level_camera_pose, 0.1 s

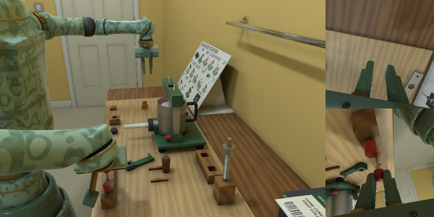R -148 391 537, -11 71 70, -99 0 -16, 14. L -78 326 1223, 1 100 0, 99 -1 13, 22. Base. Camera 485, 0 39 92, 100 1 0
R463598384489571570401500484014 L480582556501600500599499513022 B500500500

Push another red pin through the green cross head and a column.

R463594384489571570401500484000
